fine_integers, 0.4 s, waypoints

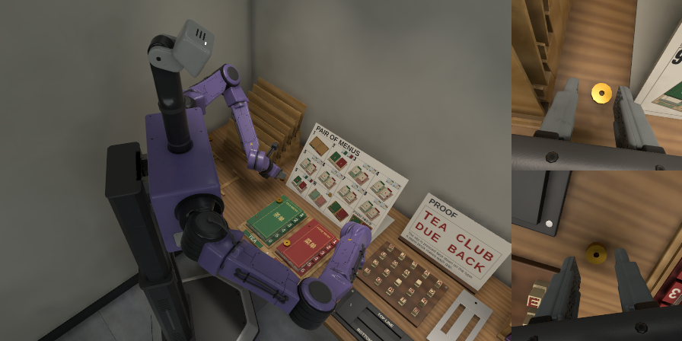R 513 -223 44, 0 0 -100, -85 53 0, 38. L 433 277 43, 57 29 -77, 46 -89 0, 38. Base. Camera 67 -757 1177, 17 68 -72, 97 -24 0
51259,-22329,4360,-15166,27490,-1,3788,43280,27736,4307,-27340,-6652,-9927,3833,0,0,0

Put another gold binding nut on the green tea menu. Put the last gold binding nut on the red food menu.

51225,-22350,1512,-15170,27495,7,3788,44940,27690,2101,-27339,-6634,-9918,3833,-1,-11,-2
